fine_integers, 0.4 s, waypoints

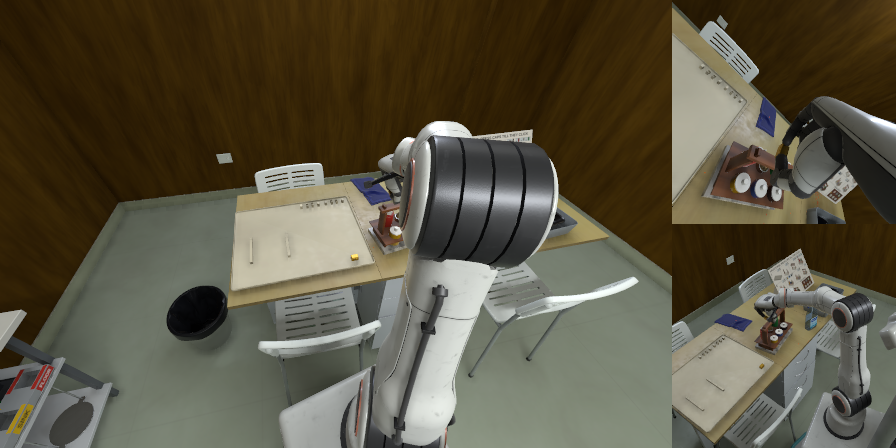R 598 -344 254, 9 -28 -96, 96 -22 15, 9, tips 25 44 155, 25 86 157, 9 64 89, -15 61 79, -31 59 72. Base. Head -24 43. Camera 17 122 794, 66 -29 -69, -40 -91 0
59836,-34428,25353,22579,17551,-1477,944,2462,4395,15512,2502,8569,15691,905,6370,8865,-1459,6084,7946,-3105,5905,7189,0,0,0,-4166,7588

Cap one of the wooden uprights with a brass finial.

60651,-33141,23314,19621,19320,-621,0,2653,6507,14551,2904,6617,14643,903,6372,8855,-1495,6131,7913,-3015,5846,7264,-13,10,-1,-4182,7586
